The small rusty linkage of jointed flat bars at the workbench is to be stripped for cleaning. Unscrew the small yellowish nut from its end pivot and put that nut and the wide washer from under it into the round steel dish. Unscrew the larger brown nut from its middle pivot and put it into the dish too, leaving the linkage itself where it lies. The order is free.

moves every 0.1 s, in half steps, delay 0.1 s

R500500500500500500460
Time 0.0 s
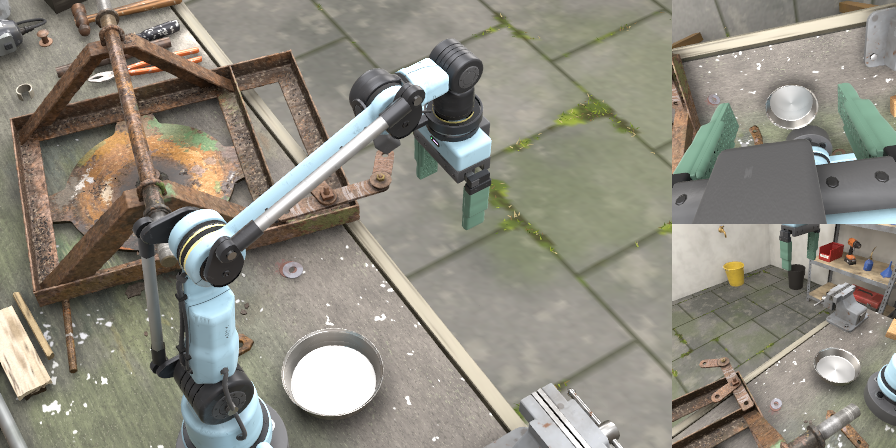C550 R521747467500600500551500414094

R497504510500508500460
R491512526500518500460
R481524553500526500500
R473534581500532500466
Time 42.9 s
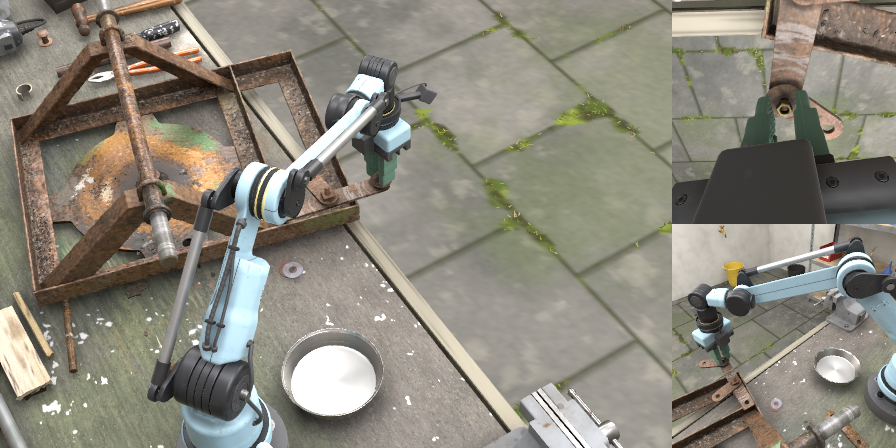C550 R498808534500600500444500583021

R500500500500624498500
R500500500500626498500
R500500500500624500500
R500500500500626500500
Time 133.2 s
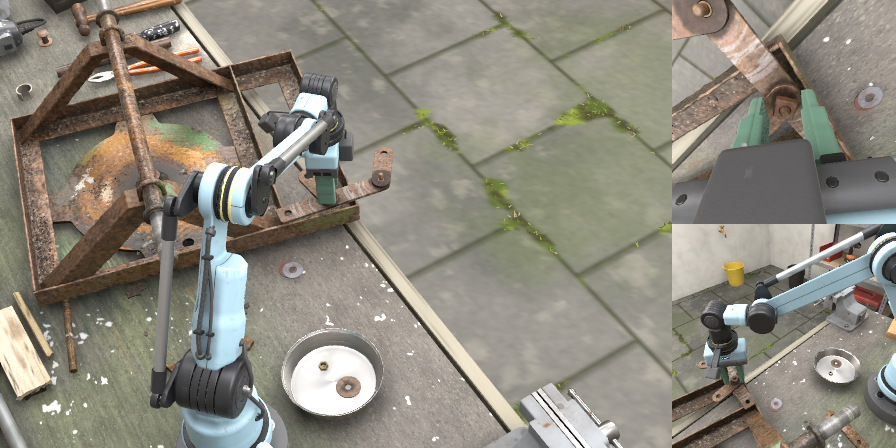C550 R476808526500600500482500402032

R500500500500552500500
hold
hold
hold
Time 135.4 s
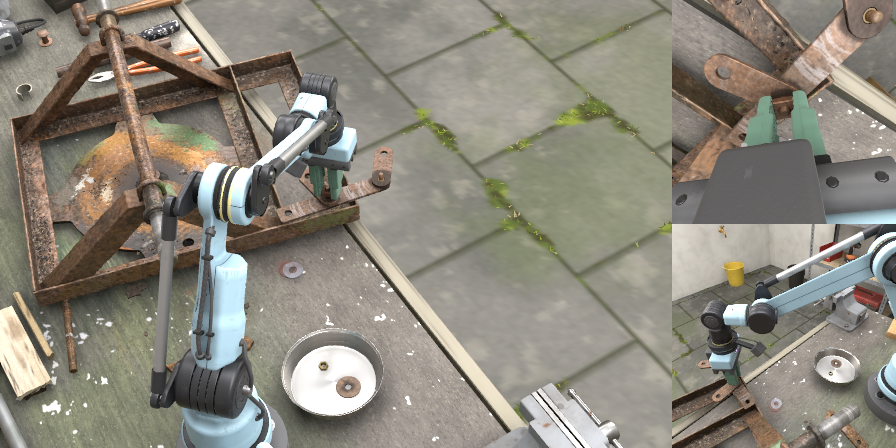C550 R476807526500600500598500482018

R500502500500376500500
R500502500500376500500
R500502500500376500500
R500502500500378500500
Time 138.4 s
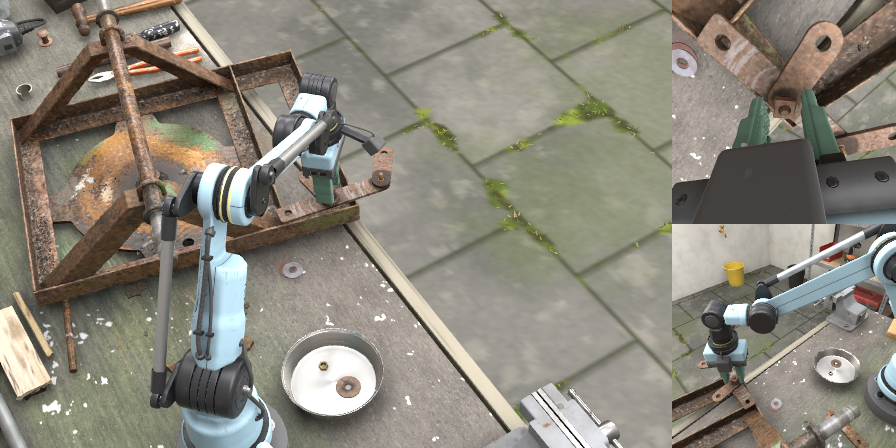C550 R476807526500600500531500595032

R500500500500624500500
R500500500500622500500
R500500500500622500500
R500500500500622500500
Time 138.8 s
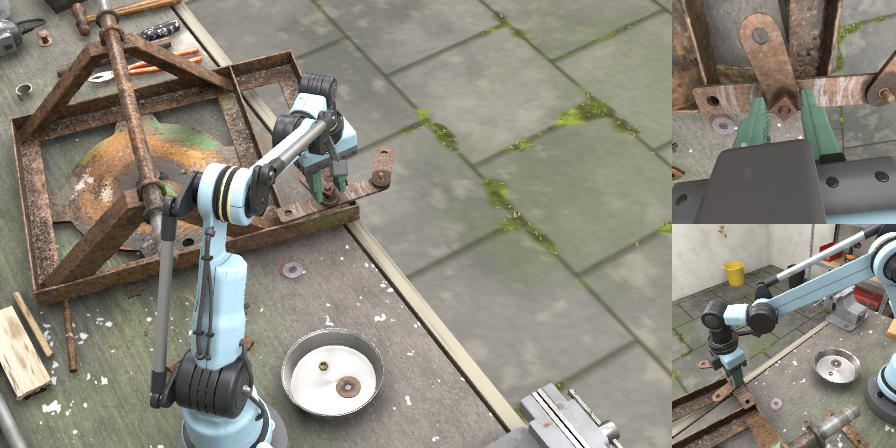C550 R476807526500600500592500538032

R500500500500624500500
R500500500500624500500
R500500500500622500500
R500500500500622500500
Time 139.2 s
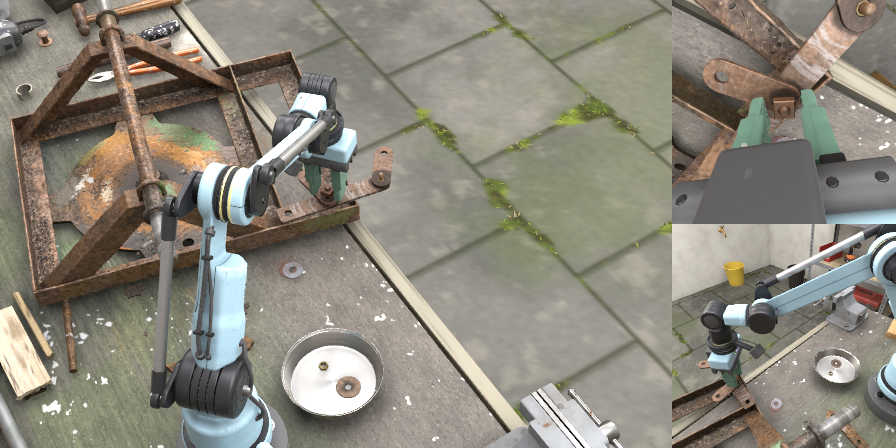C550 R476807526500600500589499455032

R500500500502624500500
R500500500502624500500
R500500500500622500500
R500500500500622500500
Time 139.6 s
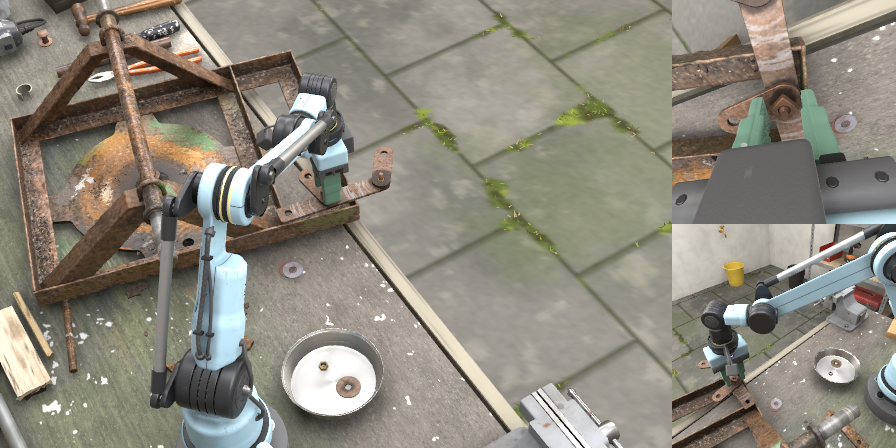C550 R476807526500600500525500403032

R500498500500624500500
R500498500500598500500
R500500500500552500500
hold
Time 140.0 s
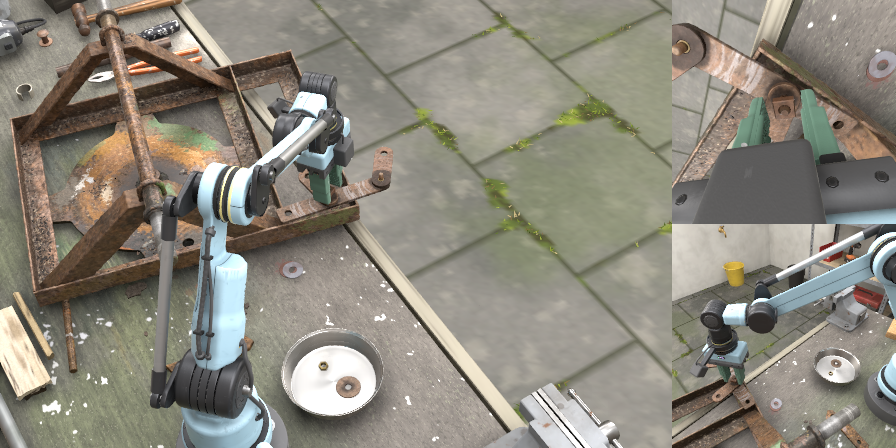C550 R476807526500600499453500412032

R500500500502502500500
hold
R500500500500500500500
R500500500500500500468
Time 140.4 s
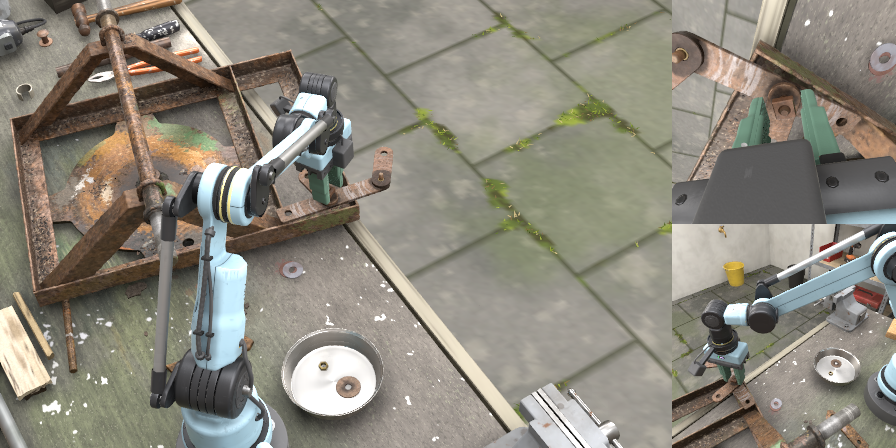C550 R476807526500600500450500413032

hold
hold
hold
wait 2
R500500500500492500500
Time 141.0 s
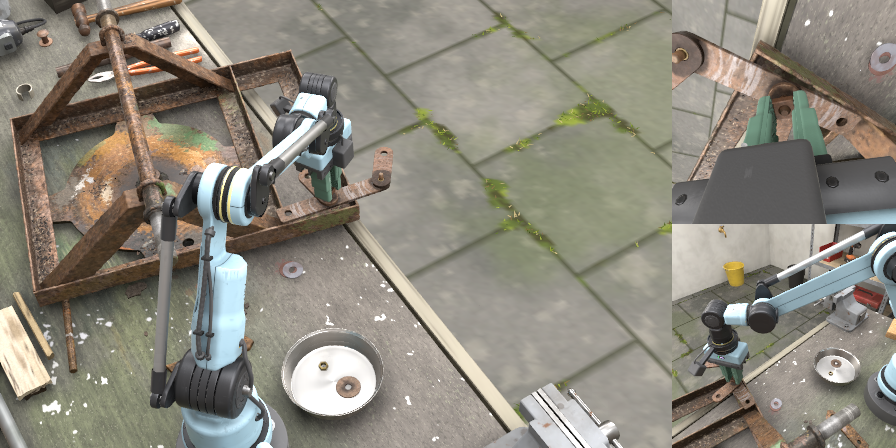C550 R476807526500600500450500413018

R500502500498452500500
R500502500498408500500
R500502500500382500500
R500502500500376500500
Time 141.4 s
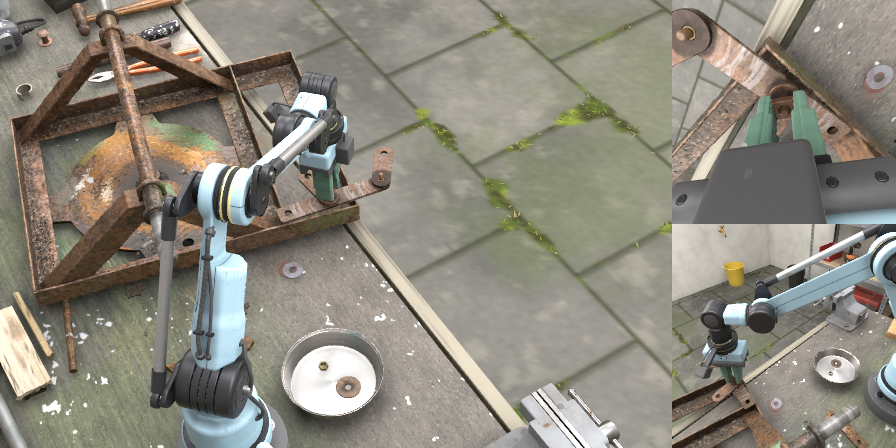C550 R476807526500600500479500402018

R500502500500376500500
R500502500500376500500
R500502500500376500500
R500502500500376500500
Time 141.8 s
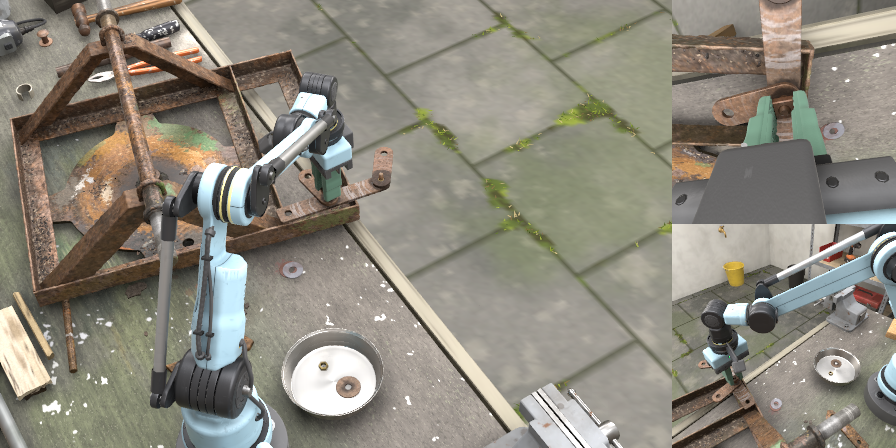C550 R476807526500600500560500420018

R500502500498376500500
R500502500500376500500
R500502500500376500500
R500502500500376500500
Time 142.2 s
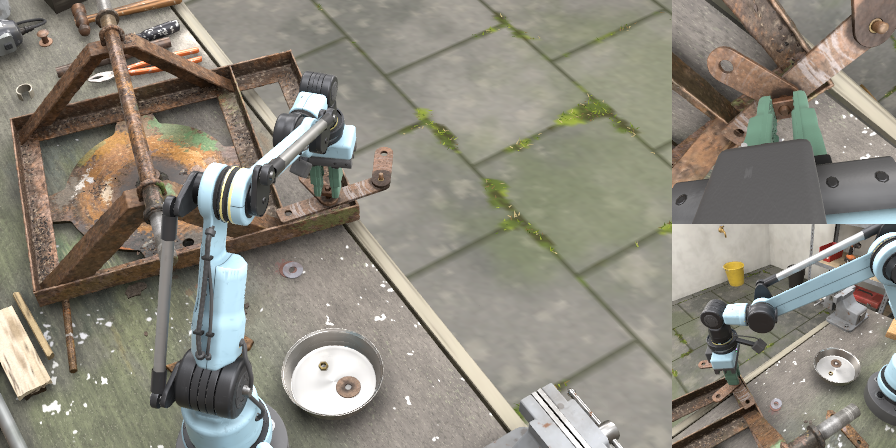C550 R476807526500600500600500493018

R500502500500374500500
R500502500500376500500
R500502500500376500500
R500502500500376500500
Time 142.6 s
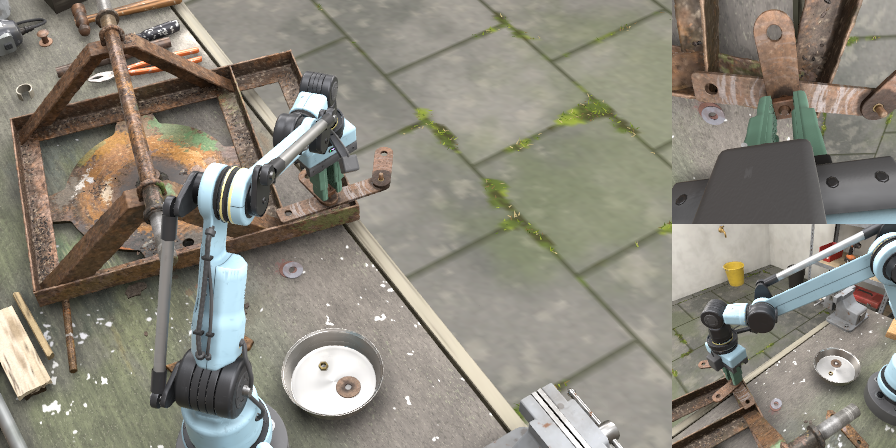C550 R476807526500600500571500571018

R500502500500376500500
R500502500500376500500
R500502500500376500500
R500502500500374500500
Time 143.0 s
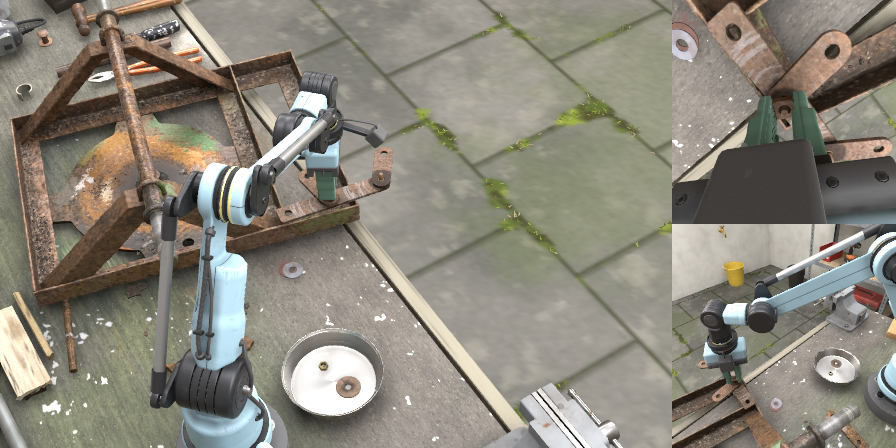C550 R476807526500600500493500600018

R500502500500376500500
R500502500500384500500
R500502500500422500500
hold
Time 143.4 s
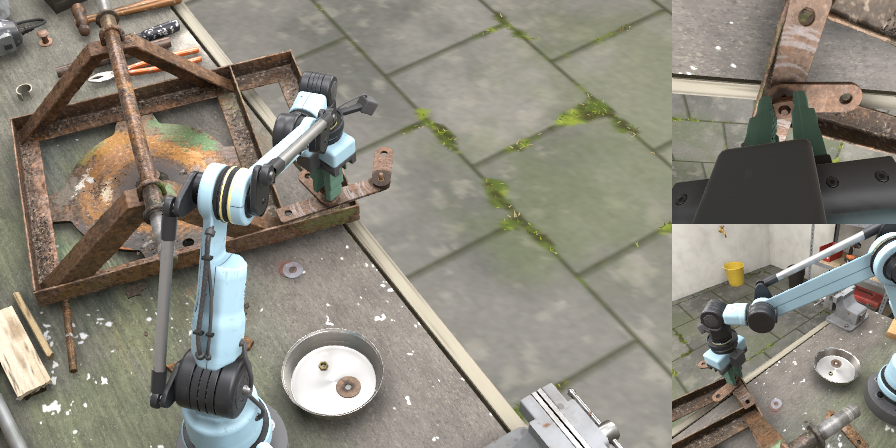C550 R476807526500600500421500561018

hold
hold
R500502500500500500514
hold
hold
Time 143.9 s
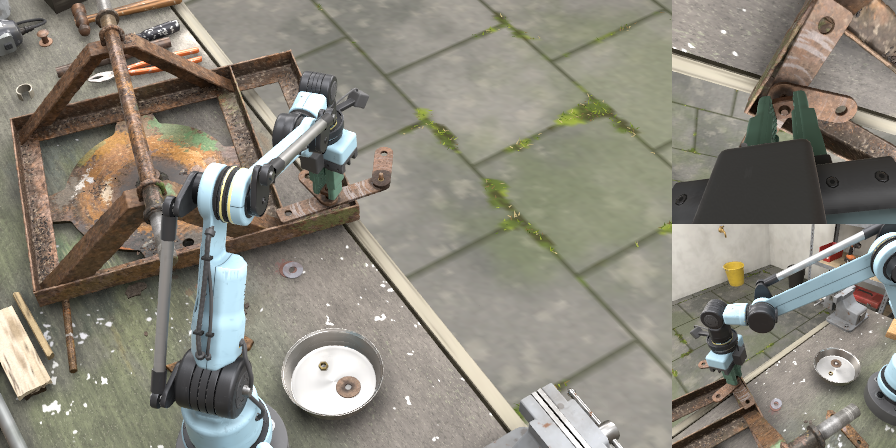C550 R476807526500600500413500549018

hold
hold
hold
R500500500500524500500
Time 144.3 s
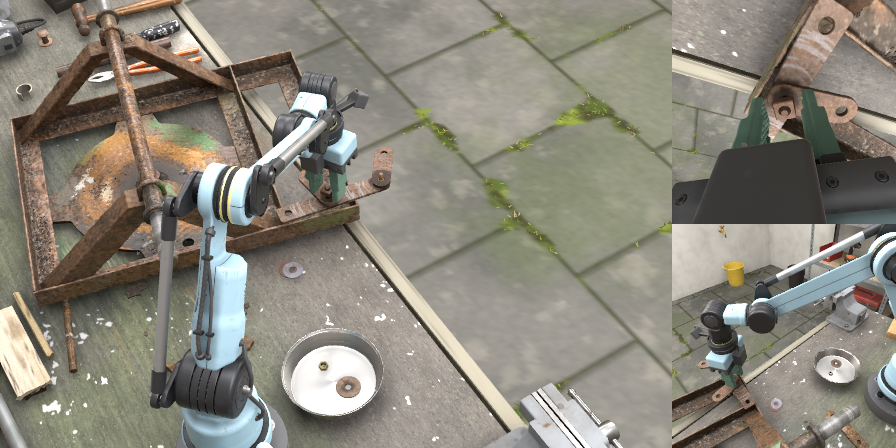C550 R476807526500600500413500549032

R500500500500570500500
R500500500500608500500
R500500500500622500500
R500500500500622500500
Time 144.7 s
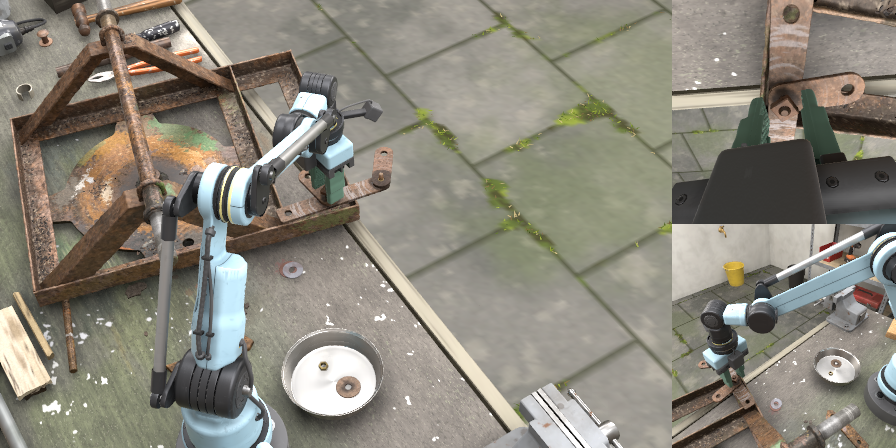C550 R476807526500600500449500586032

R500500500500622500500
R500500500500624500500
R500500500500624500500
R500500500500622500500
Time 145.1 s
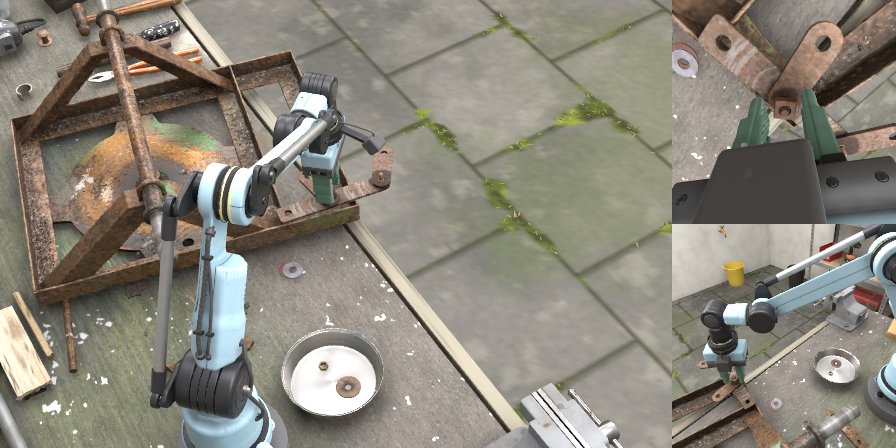C550 R476807526500600500532500595032

R500500500500624500500
R500500500500624500500
R500500500500622500500
R500500500500622500500
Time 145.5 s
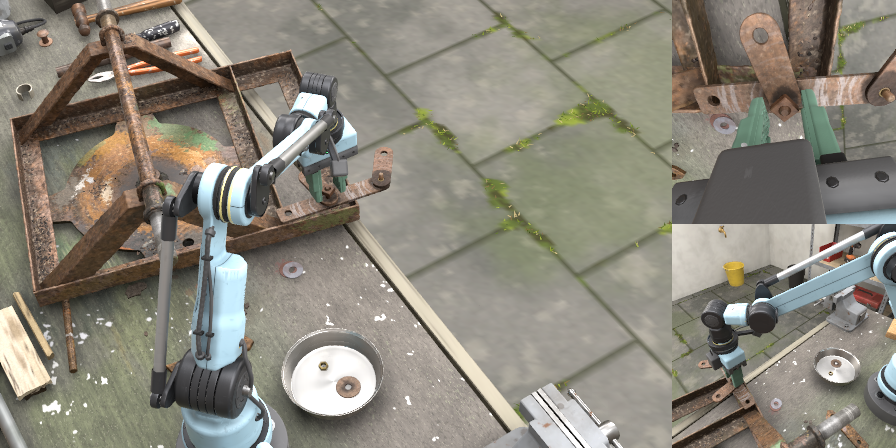C550 R476807526500600500593500538032

R500500500500622500500
R500498500500624500500
R500498500500624500500
R500500500500624500500
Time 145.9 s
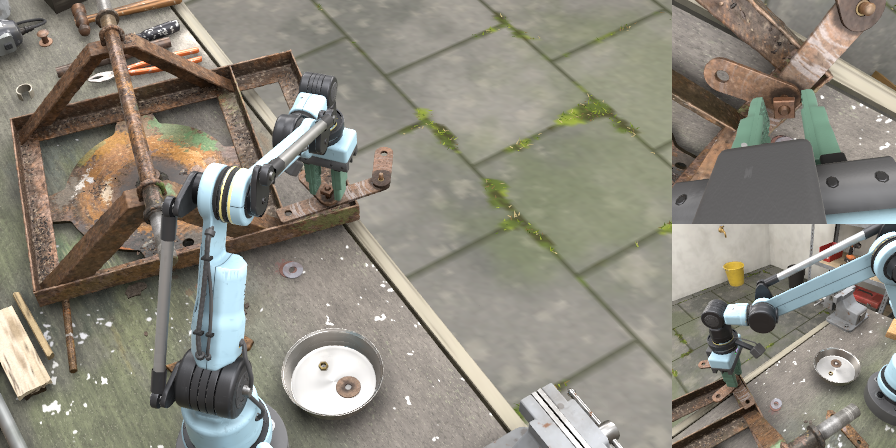C550 R476807526500600500589500455032

R500500500500622500500
R500500500500622500500
R500500500500622500500
R500500500500622500500
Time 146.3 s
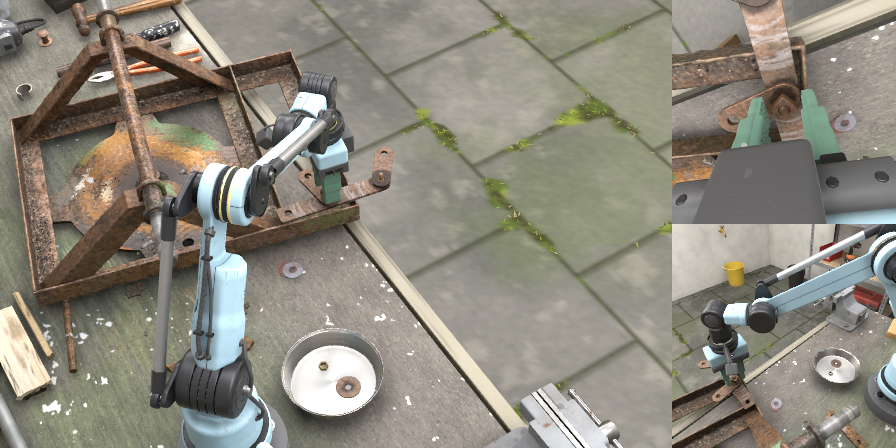C550 R476807526500600500524500403032

R500500500500622500500
R500500500500598500500
R500500500500552500500
hold
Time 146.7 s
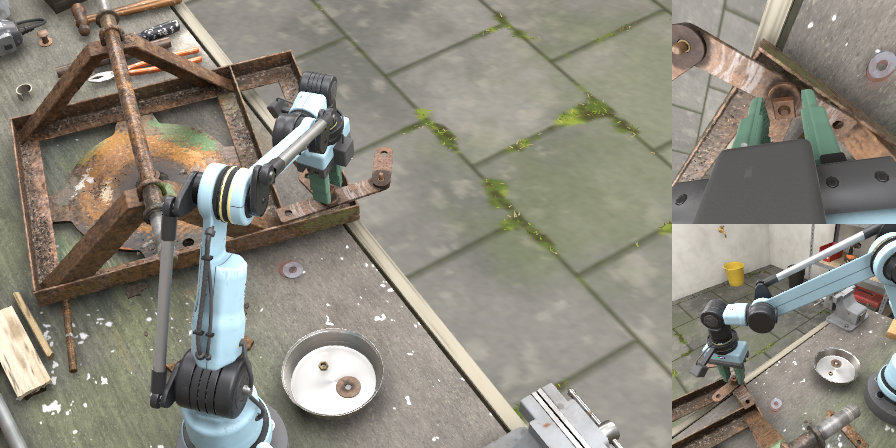C550 R476807526500600500453500412032

R500500500500502500500
hold
R500500500500500500468
hold
hold
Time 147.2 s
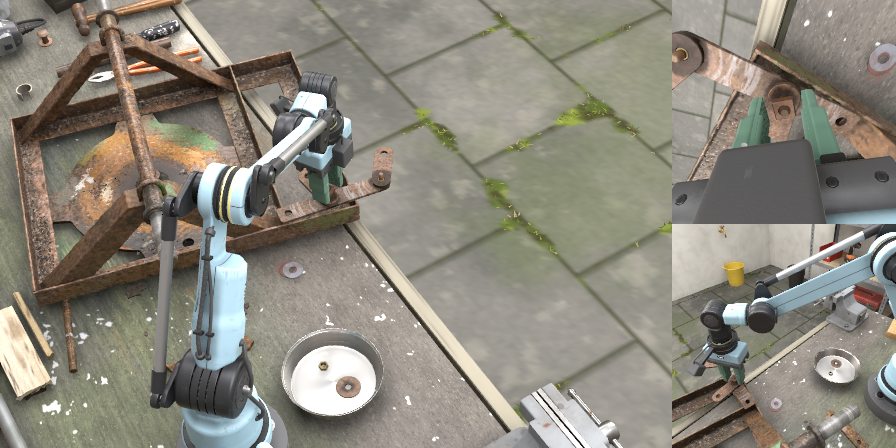C550 R476807526500600500451500413032

hold
hold
hold
R500500500500492500500
R500500500500452500500
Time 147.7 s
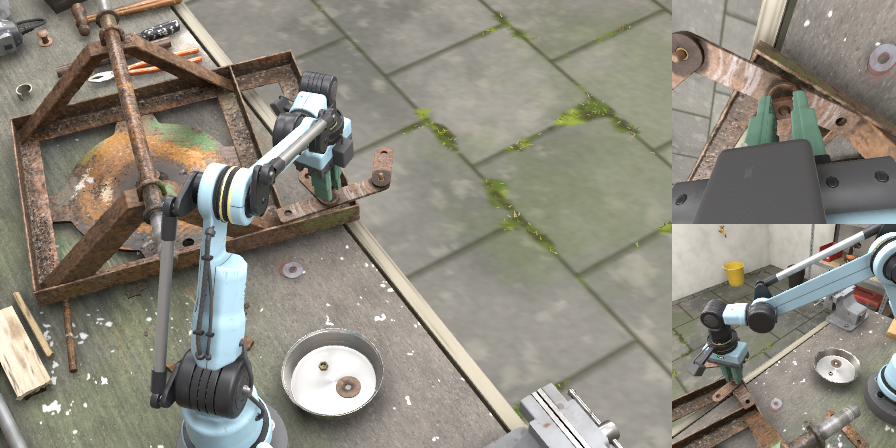C550 R476807526500600500451500413018

R500502500500408500500
R500502500500384500500
R500502500500378500500
R500502500500378500500
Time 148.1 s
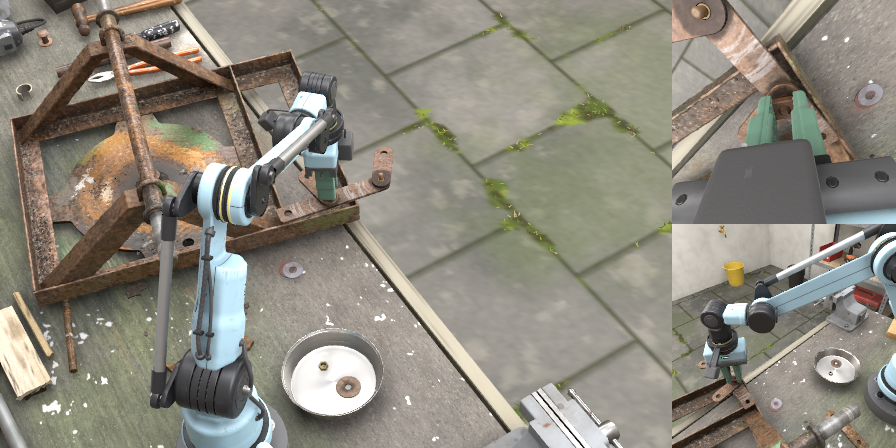C550 R476807526500600500501500400018

R500502500500378500500
R500502500500378500500
R500502500500378500500
R500502500500376500500
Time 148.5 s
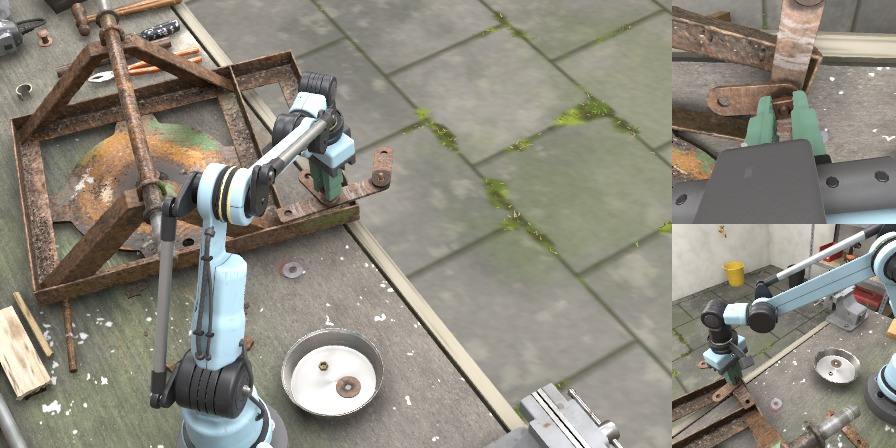C550 R476807526500600500576500435018

R500502500498376500500
R500502500498376500500
R500502500500376500500
R500502500500378500500
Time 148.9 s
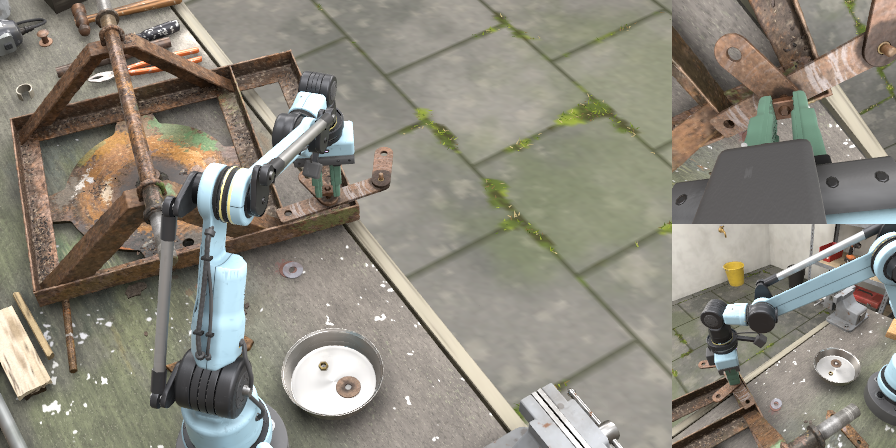C550 R476807526500600500599500515018

R500502500500378500500
R500502500498376500500
R500502500500376500500
R500502500500376500500
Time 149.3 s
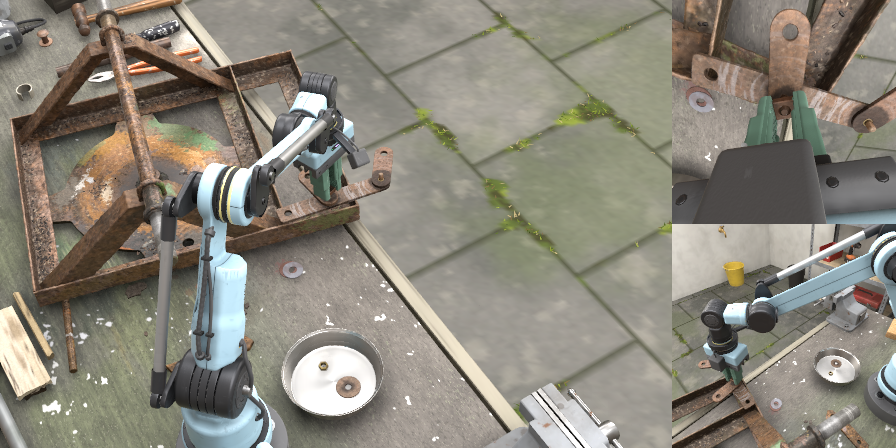C550 R476807526500600500554500584018

R500502500500378500500
R500502500500376500500
R500502500500378500500
R500502500500378500500
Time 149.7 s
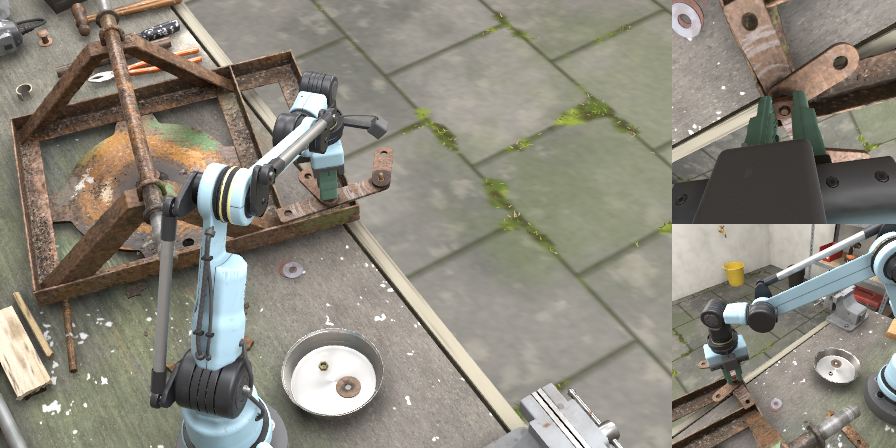C550 R476807526500600500471500596018

R500502500500384498500
R500502500500422500500
R500502500500468500500
hold
